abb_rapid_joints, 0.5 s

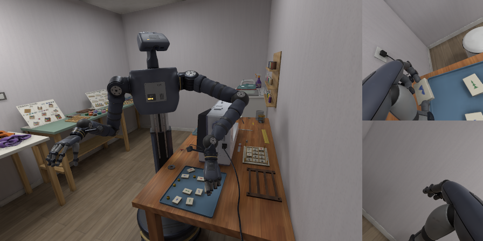R joints -20 17 28 132 23 -50 4, 449 -410 267, 52 -11 -85, 83 -17 53, 96, tips 15 -12 123, 21 106 124, 4 106 125, -13 107 122, -28 104 102. L joints 64 48 -104 98 -155 39 -109, 536 200 88, 1 -1 -100, -97 25 -1, 24, tips 16 -20 106, 16 -74 107, 6 -43 66, -10 -41 58, -21 -41 53. Torso joints 785. Base. Camera 1184 30 644, -95 10 -30, 13 99 -7
T_ROB_R: MoveAbsJ [-19.6,17.4,27.9,131.8,23.5,-49.6,3.5], vmax, fine, tool0;
T_ROB_R: g_MoveTo 96.0;
T_ROB_R: Set_thumb [15.0,-12.1,123.0];
T_ROB_R: Set_index [21.1,105.7,124.2];
T_ROB_R: Set_middle [4.0,106.4,125.3];
T_ROB_R: Set_ring [-12.5,106.8,121.6];
T_ROB_R: Set_little [-28.2,104.4,102.2];
T_ROB_L: MoveAbsJ [64.1,48.3,-103.6,97.6,-155.1,39.3,-109.1], vmax, fine, tool0;
T_ROB_L: g_MoveTo 23.9;
T_ROB_L: Set_thumb [16.4,-19.8,106.4];
T_ROB_L: Set_index [16.4,-73.9,107.3];
T_ROB_L: Set_middle [6.3,-43.4,65.5];
T_ROB_L: Set_ring [-9.9,-40.9,57.8];
T_ROB_L: Set_little [-21.4,-40.7,52.8];
Set_torso [785.2];
Set_base [0.0,0.0,0.0];

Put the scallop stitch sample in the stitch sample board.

T_ROB_R: MoveAbsJ [-19.7,17.3,27.9,131.8,23.4,-49.6,3.5], vmax, fine, tool0;
T_ROB_R: Set_thumb [14.9,-12.0,123.1];
T_ROB_R: Set_index [21.1,105.6,124.3];
T_ROB_R: Set_middle [3.9,106.3,125.3];
T_ROB_R: Set_ring [-12.6,106.7,121.6];
T_ROB_R: Set_little [-28.2,104.3,102.2];
T_ROB_L: MoveAbsJ [61.8,49.7,-95.7,103.9,-157.0,69.0,-81.8], vmax, fine, tool0;
T_ROB_L: g_MoveTo 8.9;
T_ROB_L: Set_thumb [16.4,-26.7,104.9];
T_ROB_L: Set_index [17.4,-66.0,105.2];
T_ROB_L: Set_middle [6.3,-44.4,63.1];
T_ROB_L: Set_ring [-10.0,-42.4,56.1];
T_ROB_L: Set_little [-21.5,-41.9,50.5];
